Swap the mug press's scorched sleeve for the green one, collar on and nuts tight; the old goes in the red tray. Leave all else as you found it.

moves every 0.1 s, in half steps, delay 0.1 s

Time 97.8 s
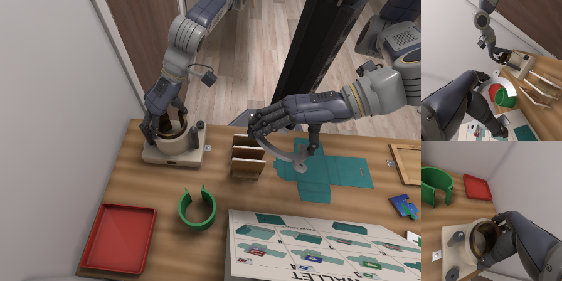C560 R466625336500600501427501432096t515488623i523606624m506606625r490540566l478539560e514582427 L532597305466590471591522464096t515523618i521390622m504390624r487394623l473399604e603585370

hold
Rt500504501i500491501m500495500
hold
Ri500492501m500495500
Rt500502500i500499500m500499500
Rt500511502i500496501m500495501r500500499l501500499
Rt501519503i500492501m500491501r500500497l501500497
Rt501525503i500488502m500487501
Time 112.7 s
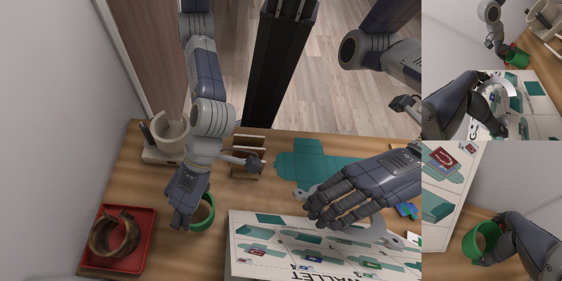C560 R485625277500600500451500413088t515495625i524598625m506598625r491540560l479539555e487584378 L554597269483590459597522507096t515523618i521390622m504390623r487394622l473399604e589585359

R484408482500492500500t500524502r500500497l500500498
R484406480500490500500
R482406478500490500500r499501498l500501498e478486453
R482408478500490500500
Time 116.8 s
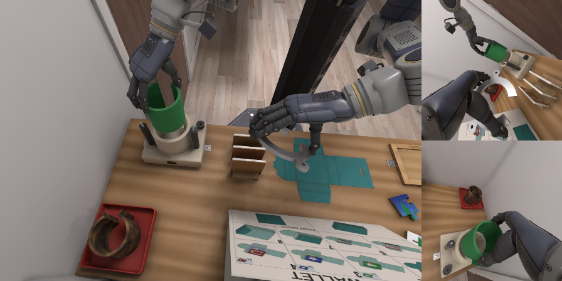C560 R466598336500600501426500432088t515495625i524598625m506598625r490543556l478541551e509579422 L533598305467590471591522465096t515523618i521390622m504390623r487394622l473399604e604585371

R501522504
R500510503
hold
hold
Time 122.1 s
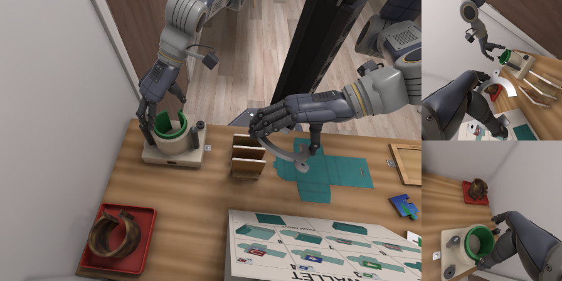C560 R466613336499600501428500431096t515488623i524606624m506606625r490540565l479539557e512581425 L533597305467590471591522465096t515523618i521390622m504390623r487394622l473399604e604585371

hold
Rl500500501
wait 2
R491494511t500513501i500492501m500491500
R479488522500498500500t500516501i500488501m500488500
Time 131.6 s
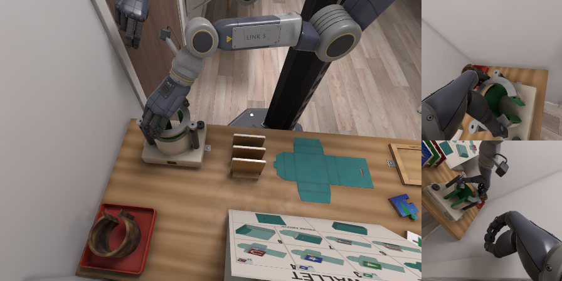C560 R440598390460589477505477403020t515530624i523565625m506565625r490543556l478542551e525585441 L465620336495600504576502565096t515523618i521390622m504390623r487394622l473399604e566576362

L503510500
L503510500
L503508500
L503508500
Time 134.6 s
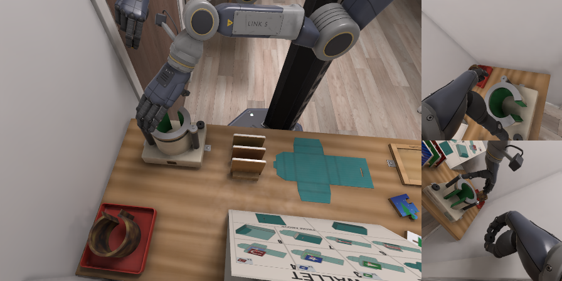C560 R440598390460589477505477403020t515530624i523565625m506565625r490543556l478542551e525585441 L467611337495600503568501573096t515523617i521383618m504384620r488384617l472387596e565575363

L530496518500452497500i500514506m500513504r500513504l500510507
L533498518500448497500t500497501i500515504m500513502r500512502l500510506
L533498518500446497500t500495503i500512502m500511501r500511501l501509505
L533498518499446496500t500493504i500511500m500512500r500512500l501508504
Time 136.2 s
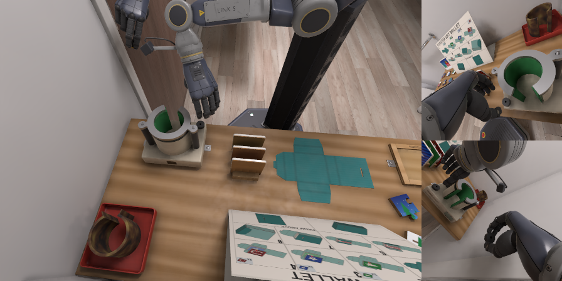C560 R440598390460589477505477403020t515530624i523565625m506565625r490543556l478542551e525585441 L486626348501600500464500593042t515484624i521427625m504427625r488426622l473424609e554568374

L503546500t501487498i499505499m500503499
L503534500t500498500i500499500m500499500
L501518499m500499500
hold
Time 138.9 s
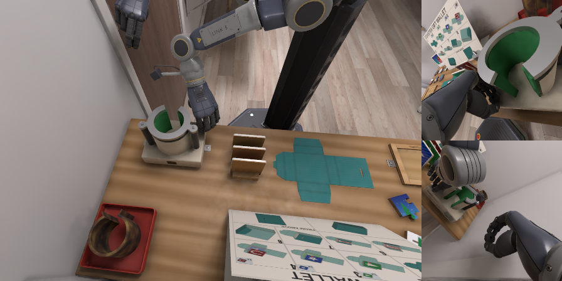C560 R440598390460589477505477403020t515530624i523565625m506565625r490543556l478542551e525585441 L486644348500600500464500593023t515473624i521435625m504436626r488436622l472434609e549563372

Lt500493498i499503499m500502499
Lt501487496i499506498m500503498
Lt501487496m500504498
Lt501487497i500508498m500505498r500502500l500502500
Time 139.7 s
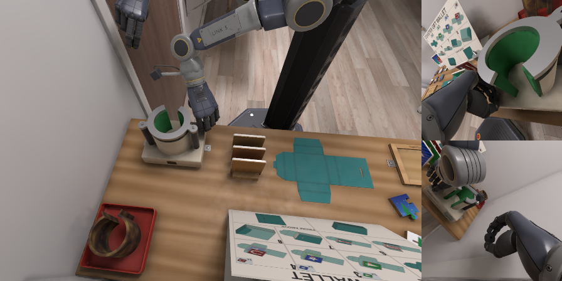C560 R440598390460589477505477403020t515530624i523565625m506565625r490543556l478542551e525585441 L486644348500600500464500593021t515471624i521435625m504436625r488442622l472440609e549563372

L503454500
L503436500
L504424499e518514511
L503418500
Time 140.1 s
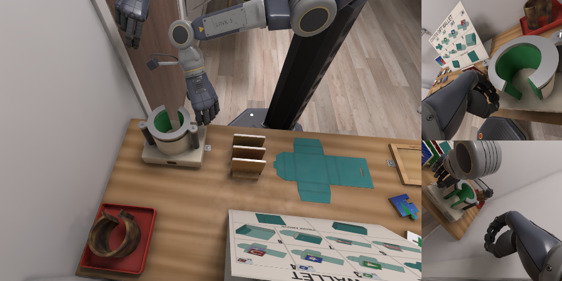C560 R440597390460589477505477403020t515530624i523565625m506565625r490543556l478542551e525585441 L486633348500600500464500593021t515471624i521435625m504436625r488442622l472440609e553567373

L503418500500502500500
L502424496500510500500
R503498497 L502436490500520500500
R506502478502498496500 L501452483499534499500
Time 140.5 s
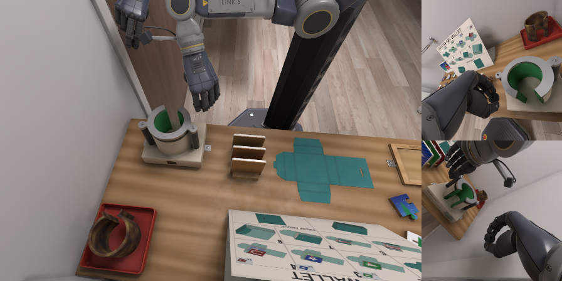C560 R440598390460589477505477403020t515530624i523565625m506565625r490543556l478542551e525585441 L486616348500600500470500595021t515471624i521435625m504436625r488442622l472440609e556569374

R509506456506496492500 L499468476499544499500
R509512437510496488500 L498482472500554500500
R510514423510496485500 L498492472501560501500
R513514414511496482500 L498498472500560500500
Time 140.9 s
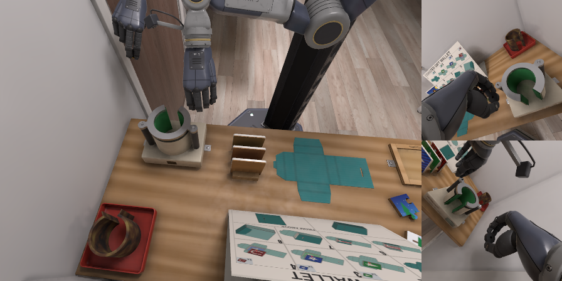C560 R441601376470594482506483402020t515530624i523565625m506565625r490543556l478542551e517584439 L485610341500600500512500599021t515471624i521435625m504436625r488442622l472440609e566576370

R515516410511496482500 L497498470500560500500
R513516408512496483500t502513496i499495499m501492497e439484472 L497498470500562500500
R513516408512496483500 L500500470500560503500
R513516408512496483500 L500502473500556503500
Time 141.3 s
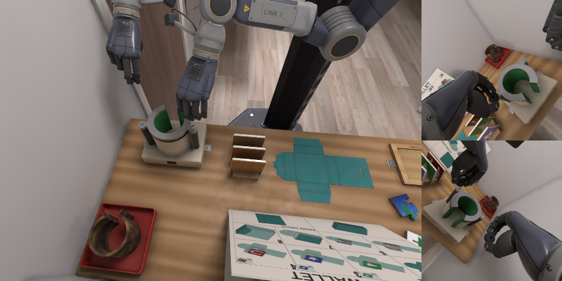C560 R444605356484598490507491401020t516530624i523565625m507565625r490543556l478542551e504580433 L484610335500600500556500583021t515471624i521435625m504436625r488442622l472440609e575580365

R513516408511496482500 L499502476500552500500
R511518418509496483500 L501508480500542500500
R511520430508496488500 L501514486499530501500
R509520448505496490500 L502516493499516501500
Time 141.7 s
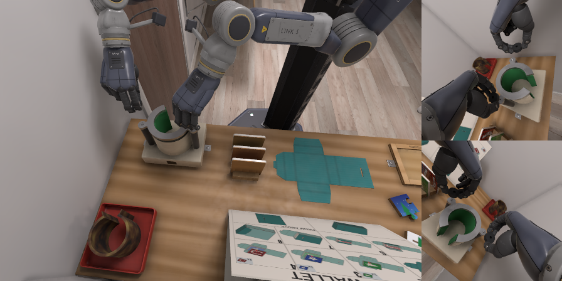C560 R447610338497600499510499400021t516529624i523565625m507565625r490543556l478542551e493573421 L483612330500600500579500561021t515471624i521435625m504436625r488442622l472440609e578581362

R507518463502498493500 L504516499500506500500
R505518482500500497500 L504510502
R503516494500500500500 Lt500488497i499509498m501505499
hold
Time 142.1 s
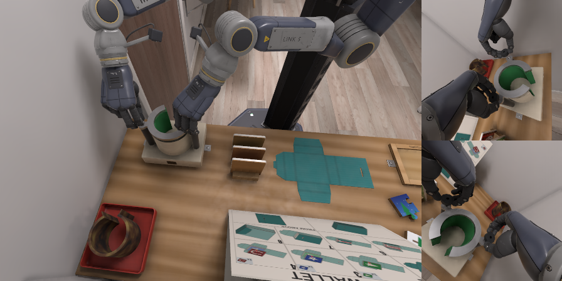C560 R447614333500600500511500401021t516529624i523565625m507565625r490543556l478542551e491570417 L483614330500600500581500559021t515471624i521435625m504436625r488442622l472440609e579582362

R501500501
L501500501
hold
hold
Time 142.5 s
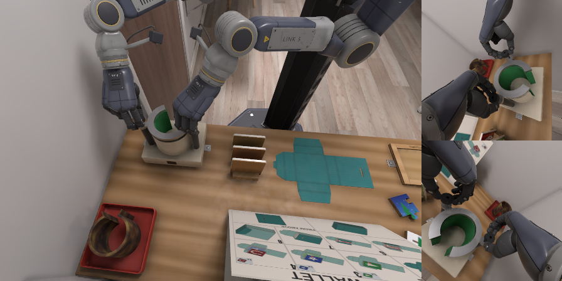C560 R447614333500600500511500401021t516529624i523565625m507565625r490543556l478542551e491570417 L483615330500600500581500559021t515471624i521436626m504436626r488442622l472440609e579582362

Lt501489497i500507497m500504498
Lt501490497
Li500507498
Lt501488497
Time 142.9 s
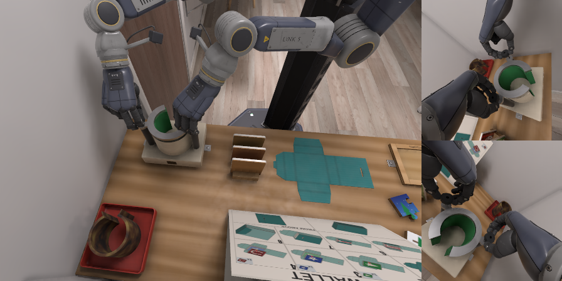C560 R447614333500600500511500401021t516529624i523565625m507565625r490543556l478542551e491570417 L483615330500600500581500559021t515472624i521436625m504437625r488442622l472440609e579582362

Lt501487497
Li499508498m500505499r500501500l500501500
R501498504 L503496500
R500498506 L501494499
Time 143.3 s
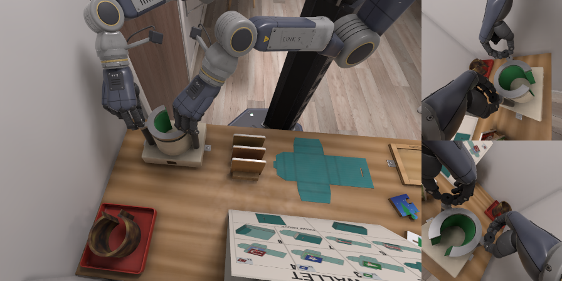C560 R447614333500600500511500401021t516529624i523565625m507565625r490543556l478542551e491570417 L483614330500600500581500559021t515471624i521435625m504437626r488442622l472440609e579582362

L500496500
R501498501
hold
hold
Lt501489497
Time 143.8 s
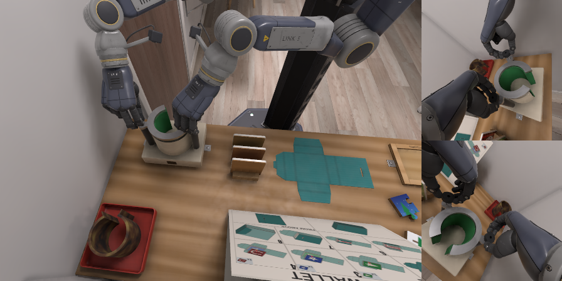C560 R447614333500600500511500401021t516529624i523565625m507565625r490543556l478542551e491570417 L483614330500600500581500559021t515471624i521436625m504437626r488443622l472441609e579581362

hold
Li500507498
hold
Lt501489497
hold
L503500500
R503500503 L503502500
R503502503 L503504500
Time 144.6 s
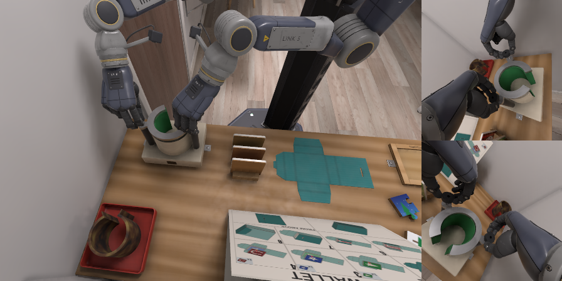C560 R447614333500600500511500401021t516529624i523565625m507565625r490543556l478542551e491570417 L483614330500600500581500559021t515472624i521436625m504437626r488443622l472441609e579581362

R501504501 L503504500
R503504500 L503506500
R503504500 L503506500
R503504500 L503504500
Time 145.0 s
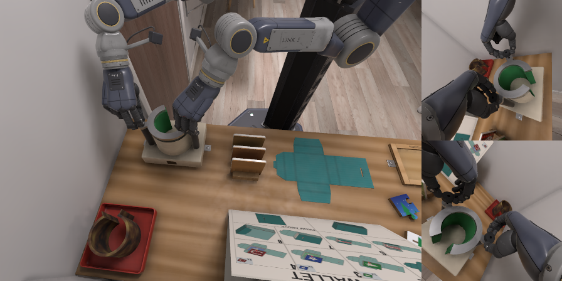C560 R447615333500600500511500401021t516529624i523565625m507565625r490543556l478542551e491570417 L483616330500600500581500559021t515472624i521436625m504437626r488443622l472441609e580582362

R504504502t500513496 L503504500
R503504503 L503504500
R501502501
L501500501
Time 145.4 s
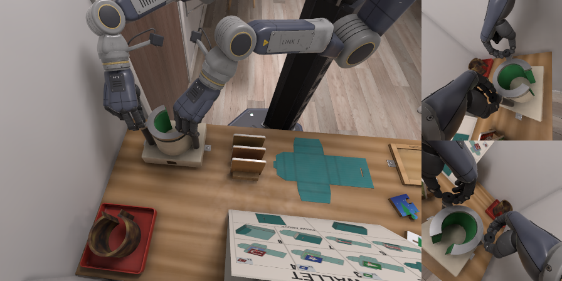C560 R447617334500600500511500401021t515529624i523565625m507565625r490543556l478542551e491570417 L483617329500600500581500559021t515472624i521436625m504437626r488443622l472441609e580582362

R503500500
L503500500
hold
hold
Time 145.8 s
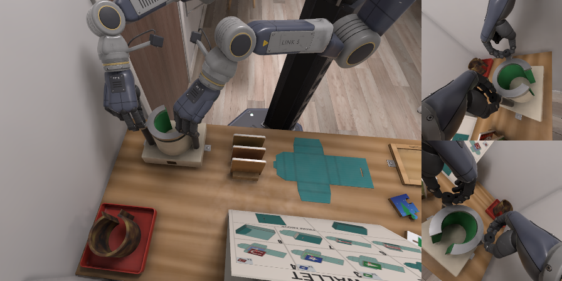C560 R447617333500600500511500401021t515529624i523565625m507565625r490543556l478542551e492570417 L483617330500600500581500559021t515472624i522436625m504437626r488443622l472441609e580582362

hold
R503500500500502500500t501515496m499491496 L503498500500502500500
R503504500500506500500t501516496i499494499 L503500500500506500500
R503502500500522500500 L503500500500522500500
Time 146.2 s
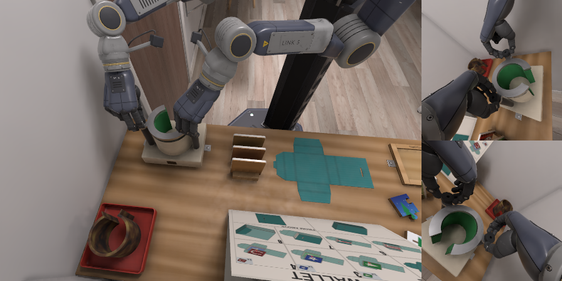C560 R447617333500600500509500400020t515529624i523565625m507565625r490543556l478542551e492570417 L483617330500600500582500558021t515472624i522436625m504437626r488443622l472441609e580582362

R503500500500542500500t501516495 L503500500500542500500
R503500497500566500500e551526505 L503500500501566501500e504498469
R503500497501586501500e574528488 L503500500500586500500e499492446
R503500497501598501500e583520472 L503500500500598500500
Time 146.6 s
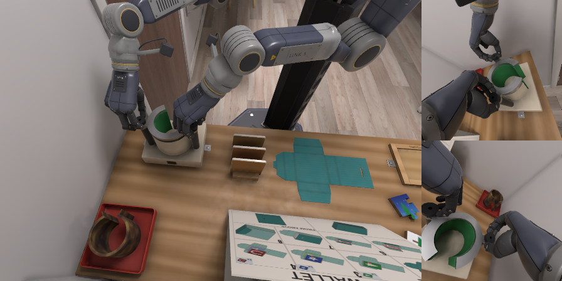C560 R447618333501600500470500405020t515529624i523564625m507565625r490543556l478542551e499575419 L483617330500600500598500522020t516472624i521436625m504438626r488443622l472441609e581582359

R501500499501602501500e579508456 L506502500501602499500
R500500500501602501500e567492446 L504500502503602500500
R501500499501600501500 L504500502503600500500t500488497i499509497
R501500499501590501500 L504500502500590500500
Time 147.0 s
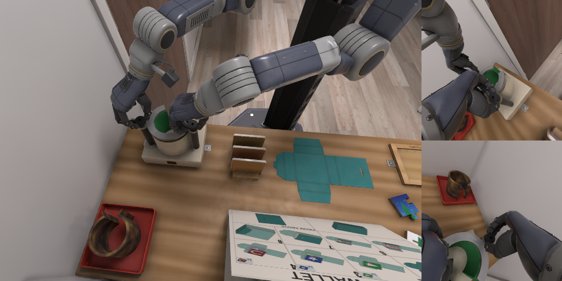C560 R447618333501600500408500461020t514529624i523564625m507565625r490543556l478542551e517576408 L483617329500600500580500440020t516471624i521435625m503437626r488443622l472441609e571574343

R501500501501576501500 L504500502500576500500m501505498
R501498501501552501500t504517495 L504500502501552499500t500487497
R501498501501524501500 L504498502501524499500t500486496i499510497
hold
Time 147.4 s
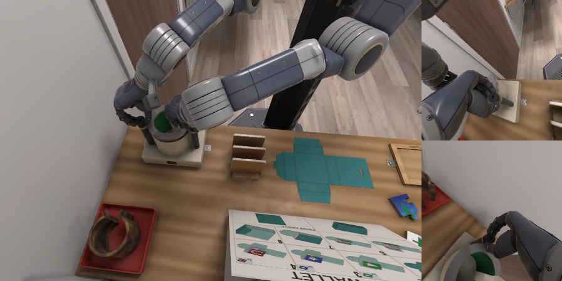C560 R447618333500600500400500499020t514529624i523564625m507565625r490543556l478542551e517572401 L483617329499600501551501414020t516471624i521435625m504437626r488443622l472441609e563567337

L503500503499500499500
hold
Li500511497m501506498
hold
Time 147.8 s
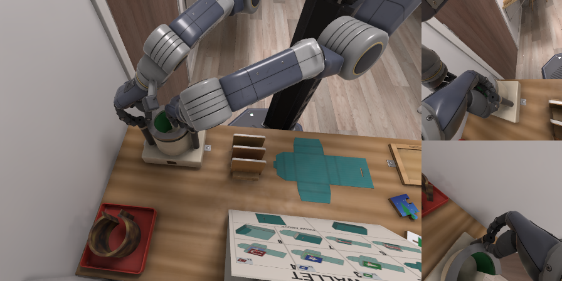C560 R447618333499600500400499500020t515529624i523564625m507565625r490543556l478542551e517571401 L484617329500600500550500413020t515471624i521435625m504437626r488443622l472441609e563567337

Rt502513497i499496499m500494498 Lt500489497i500508498m500505498
R503500500500498500500t501504499i500499499m500498499 Lt500496499i499503499m500502499
R503500500500494500500t500499500i500501500m500501500 L504500502500494500500t500501500i499499500m500499500r500499500l500499500
R503500500500478500500t500498500i500502500m500502500 L503500500500478500500t500502500i499497500m500498500r500497500l500497500
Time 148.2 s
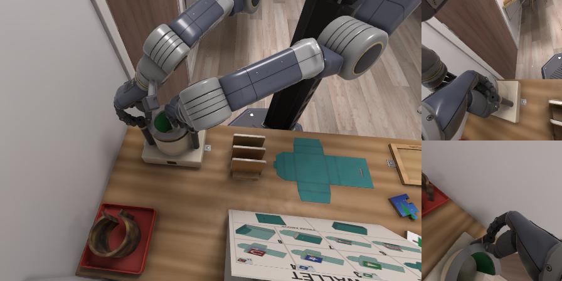C560 R447618333499600500400499498022t514528624i523564625m507565625r490543556l478542551e517571401 L484617329500600500551500414021t515472624i521435625m504436626r488443622l472441609e562567337

R501500501500458500500t500497500i500503500m500503500 L503500500500458500500t500503500i500496500m500496500r500496500l500496500
R503498503500432497500t500497500i500503500m500503500 L501500501499432499500t500504500i500496500m500496500r500495500l500496500
R501496504499410499500m500501500e480524552 L501498501499410499500t500503500r500497500l500497500
R500496503499400501500i500502500m500501500r500498502l500499501e451518559 L501496504499400501500i500499500m500497500r500497500l500497500
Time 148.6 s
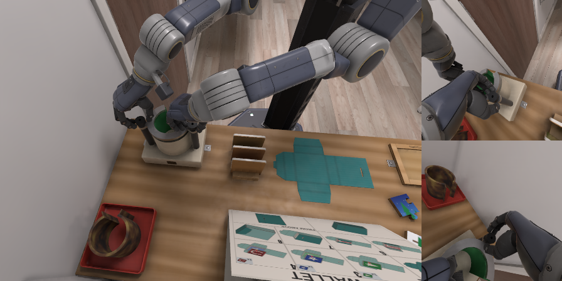C560 R447618333500600500413501450029t514525624i523568625m507569625r490543556l478542551e515576410 L484618329501600500586499450030t515476624i521430625m504432626r488437622l472436609e573576345

R501498501499398501500r500499504l501498505e432506553 L500498506499398501500i500501500r500492500l500492500
R501498501499398499500r500497505l500499504e421490541 L498498504500400500500r500493500e529522560
R500498503499400499500t501500500r500499506l500499503e416476524 L499498501500402500500e509512565
R498498504499412499500l501498503 L500500500497412500500m500501499e498504554
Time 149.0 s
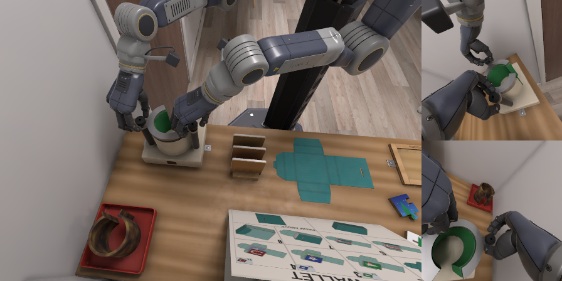C560 R448617333499600501464500407030t514524624i523569625m507569625r490540561l478540555e504577418 L484617330500600501599500515031t515476624i521430625m504430626r488431622l472429609e581581355

R500498506499426499500r500501503l501498503 L500500500497426500500
R503496503499450499500r500500502 L501498501499450501500
R503496500499480499500r500500502l500500502
L501498501500496500500
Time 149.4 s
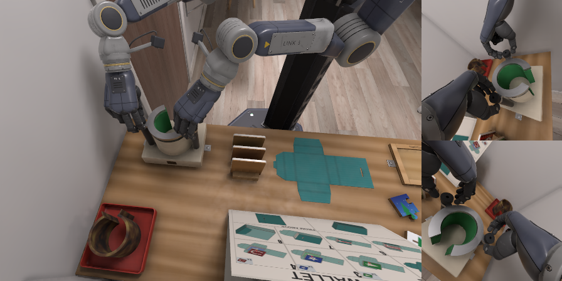C560 R447617333500600500510500401030t515524624i523569625m507569625r490540565l479538558e492571417 L483617329499600500581501558031t515476624i521431625m504431625r488430622l472428609e580582363

Rl500501501
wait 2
L501500501
R501500501 L503500503
L503500503
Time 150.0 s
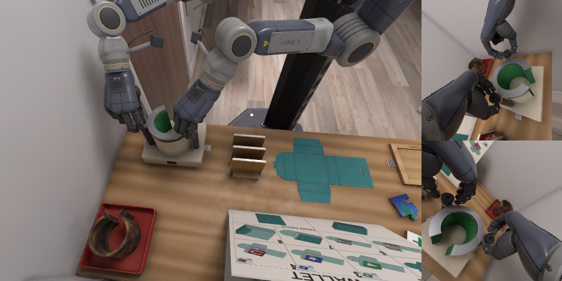C560 R447617333500600500510500401030t515524624i523569625m507569625r490540566l478539559e492570417 L483617330500600500581500559031t515476624i521431625m504431625r488430622l472428609e580582363

hold
hold
R501498501t500501500 Li500501500r500501500l500501500
R501498501500502500500t500504500i500496500m500496500 L501500501500502500500t501496499i500502499r500504500l500504500
R501498501500506500500 L501498501500506500500t502478494i500511497m500505498
